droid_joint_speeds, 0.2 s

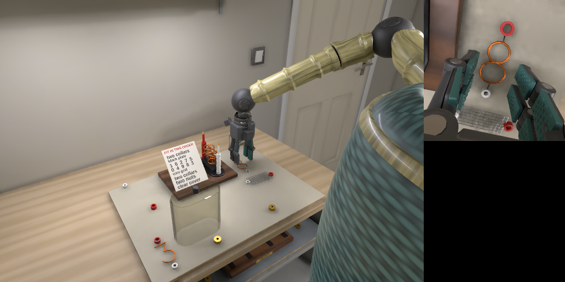R joints 109 24 57 100 -76 -63 59, 735 -23 60, 0 0 -100, 16 -99 0, 50. Torso joints 677. Base. Camera -105 398 648, 82 -29 -49, -34 -94 -2

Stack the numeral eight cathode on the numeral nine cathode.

[-0.06, -0.04, -0.07, -0.03, -0.04, 0.09, 0.05, 0.51, 0.000, 0.000, 0.000, 0.00]
